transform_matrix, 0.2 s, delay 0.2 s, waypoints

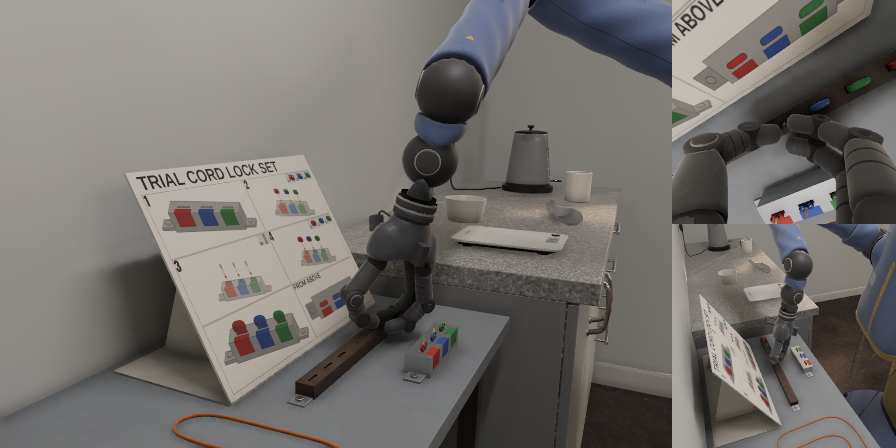R 562 162 23, 24 11 -97, -29 -94 -18, 5, tips 0 -15 159, 15 13 160, -15 13 160. Camera 47 806 334, 67 -72 -18, -73 -69 1
matrix: 0.926 -0.292 0.238 0.562 -0.324 -0.940 0.108 0.162 0.192 -0.177 -0.965 0.023; gripper: 0.005; thumb: 0.000 -0.015 0.159; index: 0.015 0.013 0.160; middle: -0.015 0.013 0.160

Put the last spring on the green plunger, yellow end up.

matrix: 0.924 -0.298 0.240 0.562 -0.329 -0.939 0.101 0.162 0.195 -0.173 -0.965 0.023; gripper: 0.000; thumb: 0.000 -0.010 0.159; index: 0.015 0.008 0.160; middle: -0.015 0.008 0.160
